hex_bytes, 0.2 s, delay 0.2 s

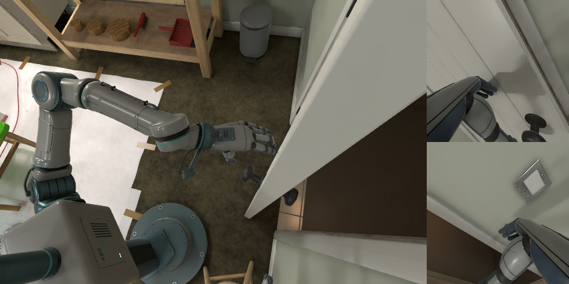R 93 463 -118, 47 18 87, 84 23 -50, 93, tips 15 -10 122, 21 103 119, 4 105 123, -13 105 119, -28 101 98. L 44 571 172, 42 90 -9, -90 41 -12, 93, tips 15 10 122, 21 -103 119, 4 -105 123, -13 -106 119, -28 -102 98. Camera 1701, -9 93 35, 99 10 0

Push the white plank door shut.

8008008008008008000008008008008008008008008008008008008008008008008CA6B68DF84E80B831000800800800800800800800800800800800800800800800
